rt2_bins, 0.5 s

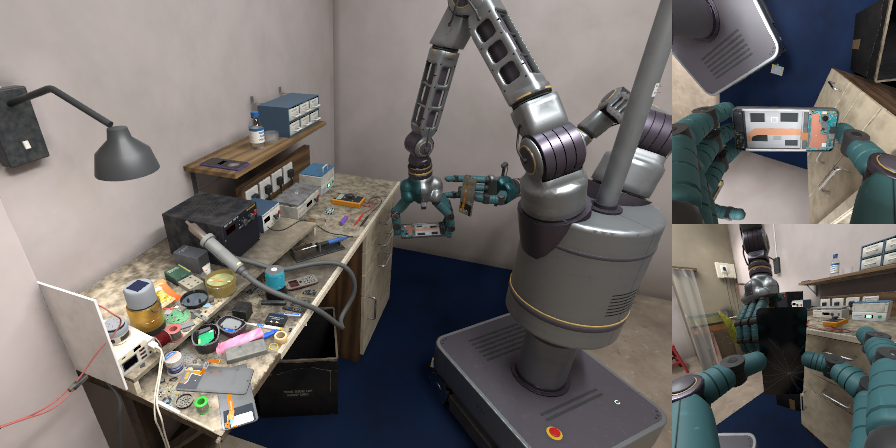R 499 19 817, -4 100 6, 100 5 -8, 52, tips 0 -41 214, 37 125 232, 0 39 219, -37 124 232. L 429 283 758, 6 -19 -98, 49 86 -14, 160, tips 0 97 232, 37 -90 235, 0 -91 234, -37 -88 235. Camera -701 1115 1503, 81 -34 -47, -39 -92 -1

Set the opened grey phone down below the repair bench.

0 129 121 124 122 116 121 208 128 128 128 128 128 128 128 128 128 128 128 128 109 120 79 134 138 182 72 128 128 128 128 128 128 128 128 128 128 128 128
